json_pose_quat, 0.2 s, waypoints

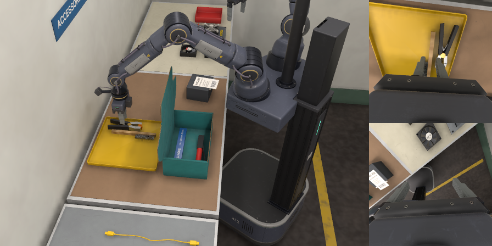R 390 -216 290, 0 0 -100, 0 -100 0, 110. L 433 567 98, 0 0 -100, 53 -85 0, 26. Base. Camera -561 1369 1199, 47 -58 -67, -78 -63 0
{"right": {"position": [0.390, -0.216, 0.290], "rotation": [0.000, 1.000, 0.000, -0.001], "gripper": 0.110}, "left": {"position": [0.433, 0.567, 0.098], "rotation": [0.000, 0.961, 0.277, 0.001], "gripper": 0.026}, "base": [0.000, 0.000, 0.000]}

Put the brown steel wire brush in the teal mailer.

{"right": {"position": [0.390, -0.215, 0.290], "rotation": [0.000, 1.000, 0.000, 0.000]}, "left": {"position": [0.431, 0.566, 0.086]}}
